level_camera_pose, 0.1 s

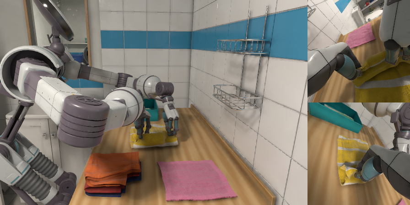R -58 470 1077, 1 100 0, 44 0 90, 0, tips 21 42 154, 29 62 154, 5 62 153. L 93 473 1106, 0 100 0, -41 0 91, 2, tips 18 -40 154, 26 -61 154, 6 -63 154. Base. Camera 543, 0 26 96, 100 -1 0
R486618519501600500544500590000t500500500i500500500m500500500 L523618527500600500459500591002t500500500i500500500m500500500 B500500500

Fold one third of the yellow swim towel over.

R485620522t503531489i499481493m501494497 L523620529500600500459500591000t506471490i503518493m501508496
